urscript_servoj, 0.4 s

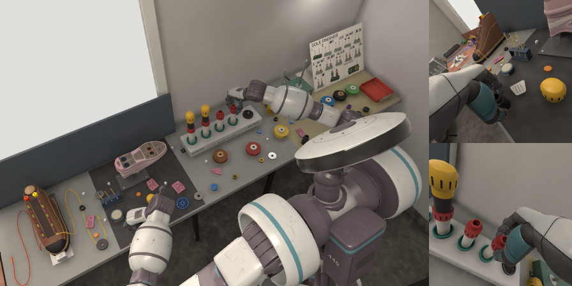R joints 64 40 -51 100 32 -74 47, 786 -184 167, 2 1 -100, 100 0 2, 31, tips 21 32 153, 34 84 155, 9 83 154. L joints 15 61 -22 119 15 -92 102, 504 481 38, 0 0 -100, -44 -90 0, 42, tips 21 -27 153, 33 -89 154, 9 -89 154. Torso joints 511. Base. Camera -110 476 1403, 50 -30 -81, -51 -86 1
servoj([1.1225, 0.6973, -0.8899, 1.7429, 0.5572, -1.2832, 0.8194]) # right
rq_move(188) # right
set_thumb([0.021, 0.032, 0.153]) # right
set_index([0.034, 0.084, 0.155]) # right
set_middle([0.009, 0.083, 0.154]) # right
servoj([0.2653, 1.0597, -0.3887, 2.0844, 0.2692, -1.6010, 1.7740]) # left
rq_move(166) # left
set_thumb([0.021, -0.027, 0.153]) # left
set_index([0.033, -0.089, 0.154]) # left
set_middle([0.009, -0.089, 0.154]) # left
set_torso([0.511])
set_base([0.000, 0.000, 0.0000])

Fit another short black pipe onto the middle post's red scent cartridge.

servoj([1.1229, 0.6970, -0.8899, 1.7439, 0.5584, -1.2867, 0.8182]) # right
rq_move(182) # right
set_thumb([0.021, 0.031, 0.153]) # right
set_index([0.034, 0.085, 0.155]) # right
set_middle([0.009, 0.084, 0.154]) # right
servoj([0.2637, 1.0604, -0.3875, 2.0867, 0.2683, -1.6011, 1.7754]) # left
rq_move(196) # left
set_thumb([0.021, -0.035, 0.153]) # left
set_index([0.033, -0.082, 0.154]) # left
set_middle([0.009, -0.080, 0.154]) # left
set_base([0.000, 0.000, 0.0002])
